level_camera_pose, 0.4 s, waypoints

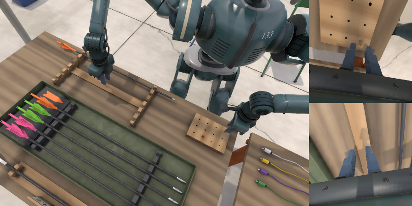R -168 639 476, 1 100 -1, 47 0 88, 22. L 374 641 263, 0 100 0, 46 0 89, 20. Base. Camera 1517, 8 87 49, 100 -9 0
R458660369501600499547500588022 L593660316500600500546500589020 B500500500

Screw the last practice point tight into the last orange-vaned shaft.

R461665395500600500547500588022 L594661316500600500546500589020
